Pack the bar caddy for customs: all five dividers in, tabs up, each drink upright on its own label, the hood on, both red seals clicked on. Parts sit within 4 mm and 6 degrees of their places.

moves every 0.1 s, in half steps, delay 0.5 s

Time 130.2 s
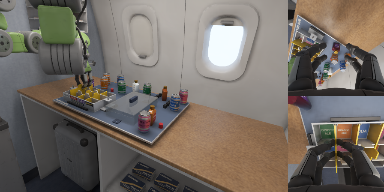C522 R416585488500600501585501447000t518493646i518507647m482507646r482493646e434526412 L390553526518598500496500600050t518533646i518467646m482467646r482533646e367522456

Rm500477486
hold
Rt500513494i500481490m500482490r500517491
R500502497t500504498i500493497m500493497r500506497
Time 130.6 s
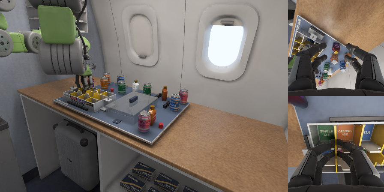C522 R416589488500600502585501447000t518493646i518507647m482507646r482493646e434529412 L390553526518598500496500600050t518533646i518467647m482467646r482533646e367522456

Rt500499500i500501500m500501500r500499500
Rt500499500i500501500m500501500r500499500
Rt500498500i500501500m500501500r500499500
Rt500498500i500502500m500502500r500498500
Rt500494500i500507500m500505500r500495500
Rt500490500i500513499m500512500r500488500
R500496497t500485500i500516499m500516500r500484500
R500484497t500487499i500514499m500514500r500486500
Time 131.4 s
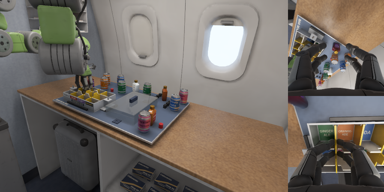C522 R416589488500600502585501447002t518491647i518509647m482509646r482491646e434529412 L390553525518598500496500600050t518533646i518467646m482467646r482533646e367522456

R500470497t500492500
R502452499i500504500
R502440496m500502500
R502436496
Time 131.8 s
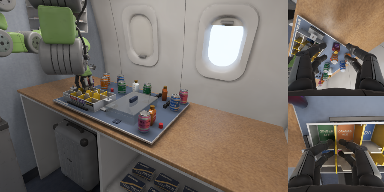C522 R416590488500600502585501447018t518483647i518517647m482516646r482483646e435529412 L390553526518598500496500600050t518533646i518467647m482467646r482533646e367522456

R500438497
R500446497
R500460497
R500478497
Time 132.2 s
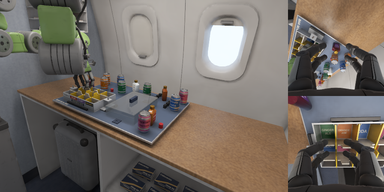C522 R416582488500600502585501447040t518472647i518528646m482527646r482472646e434527412 L390553526518598500496500600050t518533646i518467647m482467646r482533646e367522456

hold
hold
hold
B496500500
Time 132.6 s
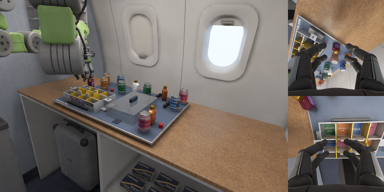C522 R416570488500600502585501447040t518472647i518528646m482528646r482472646e434521413 L390553526518598500496500600050t518533646i518467646m482467646r482533646e367522456

B484500500
B473500500
B470500500
B479500500
hold
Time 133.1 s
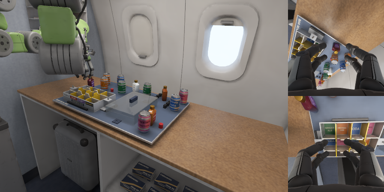C522 R416568488500600502585501447040t518472647i518528646m482528646r482472646e434519413 L390553526518598500496500600050t518533646i518467646m482467646r482533646e367522456

hold
hold
hold
hold
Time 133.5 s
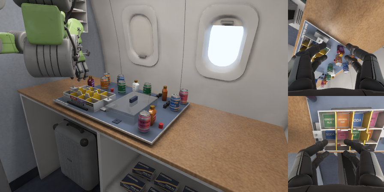C522 R410568479500600502585501447040t518472647i518528646m482528646r482472646e429519405 L384552516518598500496500600050t518533646i518467646m482467646r482533646e362522447

hold
hold
hold
hold
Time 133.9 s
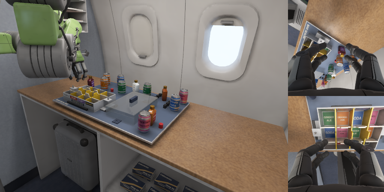C522 R411569479500600501585501447040t518472647i518528646m482528646r482472646e428519404 L385553517517598500496501600050t518533646i518467646m482467646r482533646e361522446

hold
R515476496500506500500t500495499i500505500m500505500r500495500 L530500511500506497500t500496500i500504500m500504500r500496500
R528454481500514500500 L557496517502512496500t500496499i500507499m500506499r500494499
R555460466498528501500t500496500e508490491 L578496523500516494500t500499500i500502500m500501500r500499500e528488539
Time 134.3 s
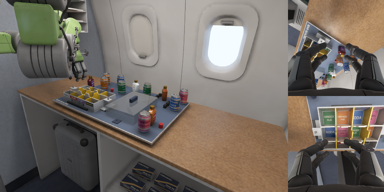C522 R410568478500600502585501447040t518472647i518528646m482528646r482472646e428519403 L384552515518598501496500600050t518533646i518467646m482467646r482533646e361522446

R583482456497542503500 L593500529499518493500t500498500i500503500m500503500r500497500e536480545
R598496451495550504500e539518462 L597512533501518492500t500491499i500512498m500512498r500488498e536486545
R602500450495552504500e536524465 L591530533501516492500t500499500i500502500m500502500r500498500e521496524
R600500451495552504500 L565548524502512493500i500497501m500498501r500502501
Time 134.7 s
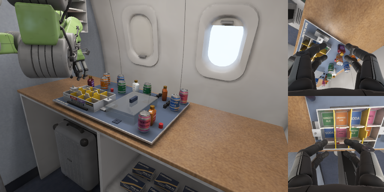C522 R412565478500600502583501444044t518470646i518530646m482530646r482470646e429519403 L388553518519598500499501600046t518531646i518469647m482469646r482531646e362522448

R600500451496550501500 L537558513502508496500t500504501
R599500450496550501500 L515552503
R598500448497552503500e515498484 L503540497i500499500e501548502
R598500448497552503500 L499522496e501540502
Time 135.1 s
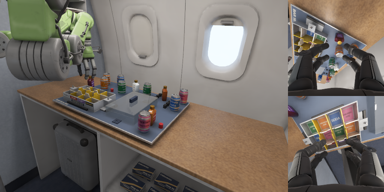C522 R429561469498600500562502421050t518467647i518533646m482533646r482467646e435520396 L408555525523597496513501599032t518525646i518477646m482476645r482524645e369519457

R601502449498550504500 L499510498
R602502450498550504500
R600502451498552504500 L500500497
R599500450500552503500
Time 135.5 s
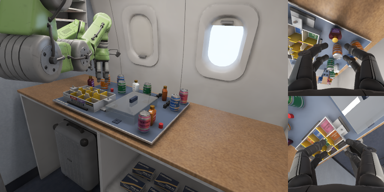C522 R451561459495600500528501404050t518467647i518533646m482533646r482467646e442523388 L415566528525597494518501598041t518529647i518472647m482472647r482528647e373522461

R599500450500550503500
R596500450500550503500
R598500448500550503500
R599500450501550502500
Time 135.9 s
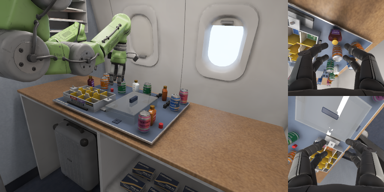C522 R472561449491600502490501400050t518467647i518533646m482533646r482467646e447524382 L415569528525597495517500598041t518529647i518472647m482472647r482528647e373527461

R598500451501550502500
R598498451501550502500
R595498451501550502500e546496498
R587498455503546500500e541490496
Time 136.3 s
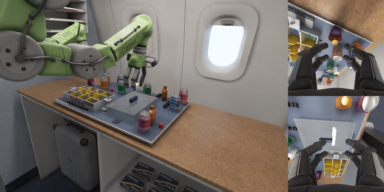C522 R494562439489599506453500412050t518467647i518533646m482533646r482467646e453525379 L415569527525597495517500598041t518529647i518472647m482472647r482528647e373527460

R574500461503538500500e536490496
R559500468502532499500e533494498
R546498477502526499500e526498499
R525498486502514499500
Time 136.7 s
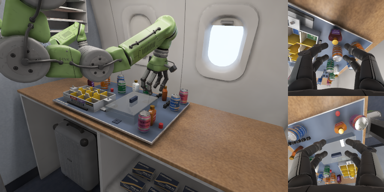C522 R515562428489599511424499435050t518467647i518533646m482533646r482467646e462526379 L415569527525597495517500598041t518529647i518472647m482472647r482528647e373527460

hold
hold
hold
hold
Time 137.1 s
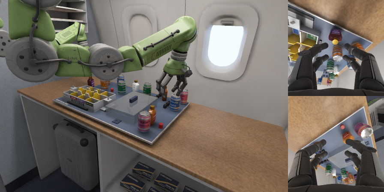C522 R531562421492598515409499459050t518467647i518533646m482533646r482467646e470524378 L415569527525597495517500598041t518529647i518472647m482472647r482528647e373527460

hold
R497498500 L497498500
hold
R497498500
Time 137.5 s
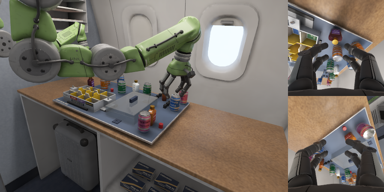C522 R533562420493598516407499462050t518467647i518533646m482533646r482467646e472524377 L415569527525597495517500598041t518529647i518472647m482472647r482528647e373527460

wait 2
L502514496t500497500i500503500m500503500r500497500
L506528492502500499500t500495500i500505500m500505500r500495500
L506536492t500495500i500505500m500505500r500495500
L508538494t500495500i500505500m500505500r500495500
L506530495t500495500i500505500m500505500r500495500
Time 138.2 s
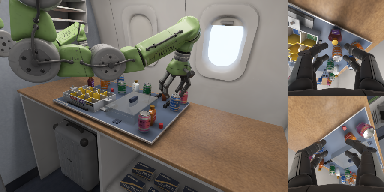C522 R533562420493598516407500462050t518467647i518533646m482533646r482467646e471524377 L415569528525597495517500598041t518529647i518472647m482472647r482528647e373527460

L505522496t500495500i500505500m500505500r500495500
Lt500495500i500505500m500505500r500495500
Lt500495500i500505500m500505500r500495500
L499498498t500495500i500505500m500505500r500495500
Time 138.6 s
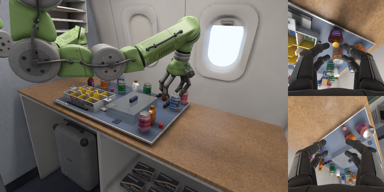C522 R533562420493598516407500462050t518467647i518533646m482533646r482467646e471524377 L417575527525597496517500598032t518524647i518476647m482476647r482524647e373530459

Lt500499500i500501500m500505500r500495500
Lt500501500m500505500r500495500
Lm500505500r500495500
Lm500505500r500494500
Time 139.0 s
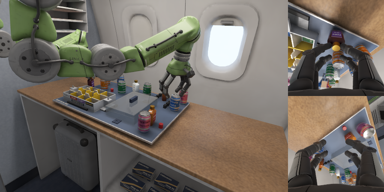C522 R533562420493598516407500462050t518467647i518533646m482533646r482467646e471524377 L418579526525597496517500598020t518518647i518482647m482482647r482518647e373532458

Lm500505500r500494500
Lm500505500r500494500
Lt500498499i500503499m500502499r500498499
Lt500492497i500512496m500509495r500491495
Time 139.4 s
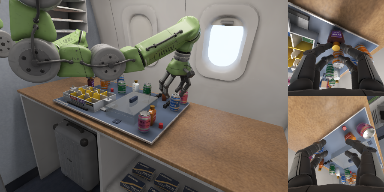C522 R533562420493598516407500462050t518467647i518533646m482533646r482467646e471524377 L418579526525597496517500598019t518517647i518482647m482488647r482513647e373532458

Lt500486494i500520491m500517490r500483490
Lt500485494i500521491m500518490r500482490
hold
Lt500485494i500520491m500518491r500482490
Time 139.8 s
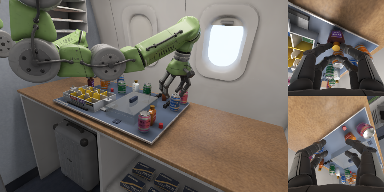C522 R533562420493598516407500462050t518467647i518533646m482533646r482467646e471524377 L418579526525597496517500598017t518517647i518483647m482493646r482506646e373532458

L499494498i500521491
L499474496500498500500
L499450493500496500500i500522490m500519490r500481490
L500430479500490500500t500484494
L503418463500480500500t500484493r500480489
L508428435499466498500
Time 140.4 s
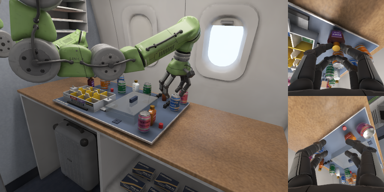C522 R533562420493598516407500462050t518467647i518533646m482533646r482467646e471524377 L418579526526597496517500598015t518515646i518485646m482494645r482505645e373532458

L511444412499452498500
L513468397498444501500
L514488393497442500500
L514498393497442500500
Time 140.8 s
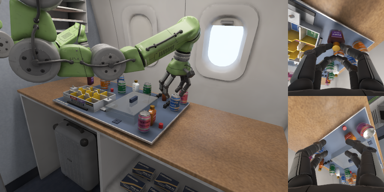C522 R533562420493598516407500462050t518467647i518533646m482533646r482467646e471524377 L418568523526597498511499599015t518515646i518485646m482495645r482505645e373530457

L514500393497440500500e478520424
L514502393497440500500e474512430
L514502393497442500500e472506440
L512500400497446500500e474500454
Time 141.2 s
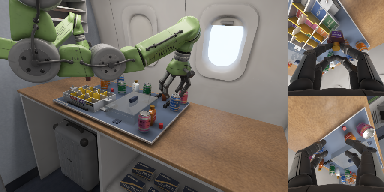C522 R533562420493598516407500462050t518467647i518533646m482533646r482467646e471524377 L421557505525596508475499597015t518515646i518485646m482495645r482505645e371532443

Re500502500 L510500410497450500500e476492465
Re501504502 L509502427497458500500e483492477
L507504444499468498500e490496488
L504508468499482498500e495502494
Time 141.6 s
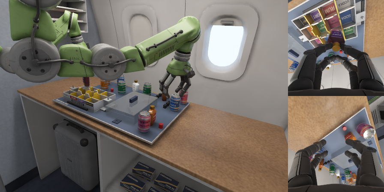C522 R533562420493598516407499462050t518467647i518533646m482533646r482467646e472524378 L424557483520596518436499577015t518515646i518485646m482495645r482505645e366537426

L499512490e497504500
Re500502500 L497510500498500501500e496498498
L496506498e499496498
Le497498500
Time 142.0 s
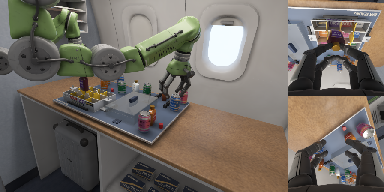C522 R533562420493598516407500462050t518467647i518533646m482533646r482467646e472524378 L427557465513596523414500551015t518515646i518485646m482495645r482505645e361537418

hold
hold
hold
L494500500
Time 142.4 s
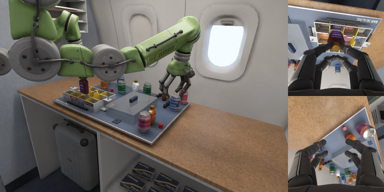C522 R533562420493598516407500462050t518467647i518533646m482533646r482467646e472524378 L427560463512597523411500546015t518515646i518485646m482495645r482505645e360537417

L493502498502500499500
L493508498
L496516498
L497524500
L497530500
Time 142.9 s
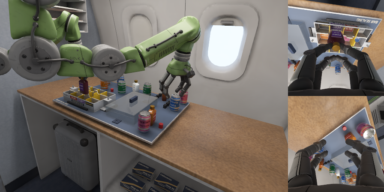C522 R533562420493598516407500462050t518467647i518533646m482533646r482467646e472524378 L427560462512597523411500546015t518515646i518485646m482495645r482505645e359537417

L499536498
L497540500
L497540500
L499536498
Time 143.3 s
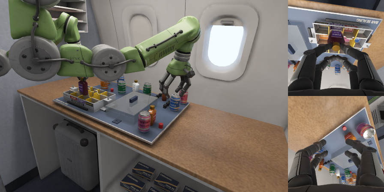C522 R533562420493598516407500462050t518467647i518533646m482533646r482467646e472524378 L426562462513596524411500546015t518515646i518485646m482495645r482505645e358538416

L499530498
L497524500
L496516498
hold
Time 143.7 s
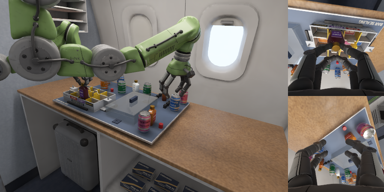C522 R533562420493598516407500462050t518467647i518533646m482533646r482467646e472524378 L426570462512596524411500546015t518515646i518485646m482495645r482505645e357543416

L499502498
hold
hold
hold
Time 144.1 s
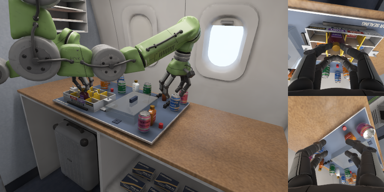C522 R533562420493598516407500462050t518467647i518533646m482533646r482467646e472524378 L426577462512596524411500546015t518515646i518485646m482495645r482505645e355546415

R474498504503502500500t500504500i500496500m500496500r500504500 Lt500492497i500512496m500510495r500490495
R450498509504504502500t500505499i500494499m500494499r500506499 L497500500t499500500i500501500m500501500r500499500
R432498510507504502500t500502500i500499500m500498500r500501500 Lt500501500i500499500m500499500r500501500
R425502511508504504500t500503500i500496500m500496500r500504500 Lt500502500i500499500m500499500r500501500
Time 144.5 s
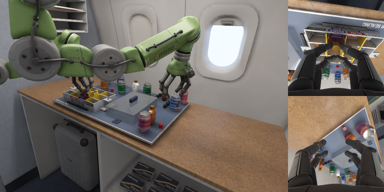C522 R533562420493598516407500462050t518467647i518533646m482533646r482467646e472524378 L426578462512596524411500546015t518515646i518485646m482495645r482505645e355547415

R434514512508502504500t500510498i500487497m500487497r500513497 Li500498499m500498499r500502499
R450526509505502503500t500503500i500496500m500496500r500504500 L497498500t500503500m500498500r500502500
R470530505t500497501i500503501m500503501r500497501 L500484500t500508500i500492500m500487501r500513501
R487526500503500503500t500494501i500507502 L501468504t500513500i500487500m500480501r500520501
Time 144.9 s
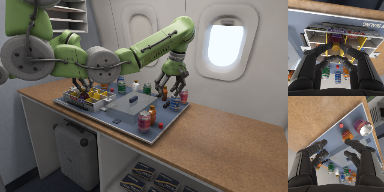C522 R526562421493598518407500464042t518471646i518529646m482529646r482471646e468526377 L426578462512596524411500546017t518516647i518483647m482493646r482506646e355547415

R494516500 L504450517500506500500t500515500i500485501m500478501r500522501
R499506498 L509440535500512500500t500509500i500491500
L512444561498518501500t500503500r500509500
L514454585498524501500
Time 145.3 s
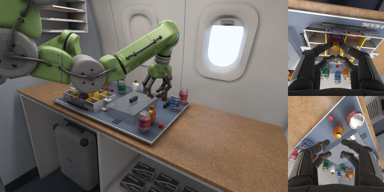C522 R514566424492597523406500466030t518476646i518522645m482522645r482478645e458532373 L426578462512596524411500546022t518519647i518481646m482491645r482508646e355547415

L510468599498526501500
R497500500 L504480604498526501500
L493490606498526501500
L475494600501528502500
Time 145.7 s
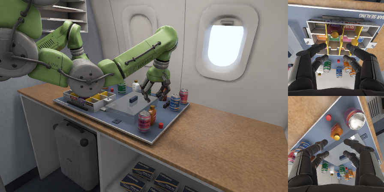C522 R513569424490597524406499466041t518471646i518528647m482528647r482472647e457535372 L428567468514596523414500552051t518534647i518467647m482469647r482530647e359543417

L444498582501532502500
L416500561501534502500
L400500543500538503500
L395498534500540503500
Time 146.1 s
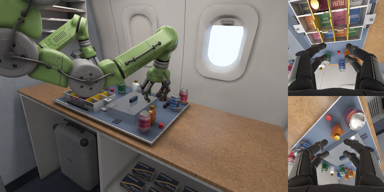C522 R513569424490597524406499466041t518471646i518528647m482528647r482472647e457535372 L430561490516597517426501567051t518533647i518467647m482468647r482533647e370536429

R499498498 L394498527500544503500
L398500519500546506500
L409500514500544506500
L425500514500540506500e485486516
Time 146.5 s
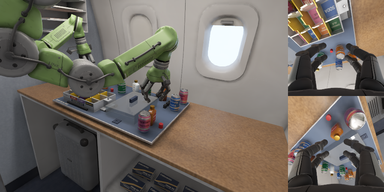C522 R513569424490597524406499466041t518471646i518528647m482528647r482472647e456535372 L417561506519597512445500583051t518533647i518467647m482468647r482533647e370533438

L444500521500532506500e494494526
L467500526501524504500e499496533
L484498519e501496520
hold
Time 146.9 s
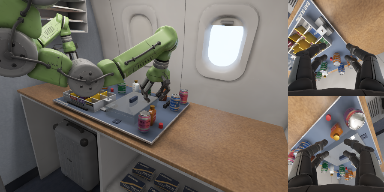C522 R513569424490597524406499466041t518471646i518528647m482528647r482472647e456535372 L395561512520598505475500597051t518533647i518467647m482468647r482533647e363528439

hold
L499498496
hold
hold
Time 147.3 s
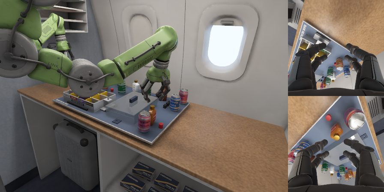C522 R513569424490597524406499466041t518471646i518528647m482528647r482472647e457535372 L384561516518598500496500600051t518533647i518467647m482468647r482533647e361526444

R496514501t500505500i500495500m500495500r500505500
R494528502499500498500e492514499
R494536505i500495500m500495500r500505500e489516496
R494536505t500505500i500495500m500495500r500505500
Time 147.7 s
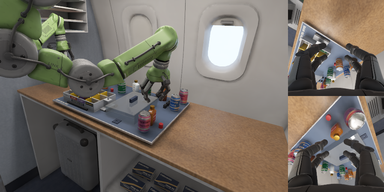C522 R513569424490597524406499466041t518471646i518528647m482528647r482472647e457535372 L384561516518598501496500600051t518533647i518467647m482468647r482533647e361526445

R495530504i500495500m500495500r500505500
R497520503502500499500t500505500i500495500m500495500r500505500
R498512501t500505500i500495500m500495500r500505500
Ri500495500m500495500r500505500
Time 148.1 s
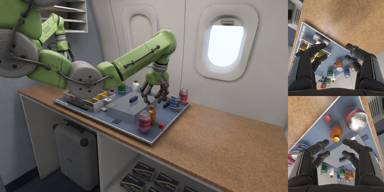C522 R512573424491597524406500466033t518476646i518524647m482524647r482475647e456537372 L384561517517598501496500600051t518533647i518467647m482468647r482533647e361526445

Rt500504500i500495500m500495500r500505500
R499498498t501500500i500500499m500495500r500505500
Rm500495500r500505500
Rm500495500r500505500
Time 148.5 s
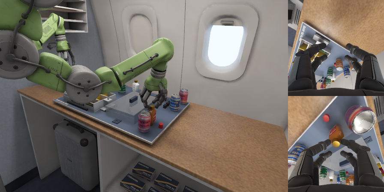C522 R511579426491597524406500466022t518481646i518519647m482519647r482481647e454540371 L384561517517598501496500600051t518533647i518467647m482468647r482533647e361526445

Rm500495500r500505500
Rt499500500i500501501m500495500r500505500
Rm500495500r500505500
Rt499503499i500497499m500496498r500504498
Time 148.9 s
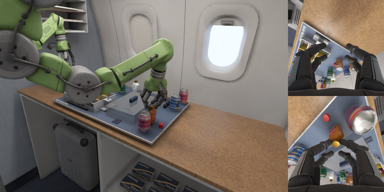C522 R511579426491597524406500466019t519483647i518517647m482513647r482486647e454540371 L384561517517598501496500600051t518533647i518467647m482468647r482533647e361526445

Rt500510497i500486495m500488494r500512494
Rt500502500i500497500m500497500r500503500
Rt500503499i500494499m500493498r500507498
Rt500509496i500485495m500485493r500515493
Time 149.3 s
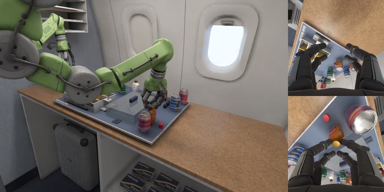C522 R511579426491597524406500466020t519483647i518519647m482508647r482492647e454540371 L384561517517598501496500600051t518533647i518467647m482468647r482533647e361526445

Rt500515493i500477489m500477486r500523486
R499496498t500515493
R499476498t500516493i500478490m500477487r500523487
R499452498
